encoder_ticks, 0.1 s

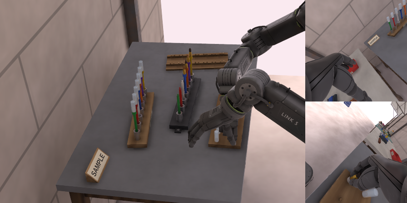R joints 50 25 -79 110 64 -59 -17, 350 64 835, 0 0 -100, -7 100 0, 4, tips 13 32 104, 20 49 105, 5 47 106, -8 34 54, -18 33 48. L joints -66 73 94 125 88 -81 18, 363 437 1117, 0 0 -100, -100 0 0, 81, tips 13 10 103, 18 -89 104, 3 -90 105, -11 -90 102, -24 -88 86. Torso joints 726. Base. Camera 217 1435 1929, 23 -80 -56, -97 -22 -9
2612,2336,1151,3304,2771,1375,1859,4,13,32,104,20,49,105,5,47,106,-8,34,54,-18,33,48,1297,2876,3114,3473,3051,1130,2257,81,13,10,103,18,-89,104,3,-90,105,-11,-90,102,-24,-88,86,726,0,0,2048

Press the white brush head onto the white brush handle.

2626,2339,1162,3324,2780,1357,1877,0,14,39,102,19,44,104,5,41,104,-8,34,53,-17,33,47,1297,2876,3114,3473,3051,1130,2257,81,13,10,103,18,-89,104,3,-90,105,-11,-90,102,-24,-88,86,726,0,0,2048
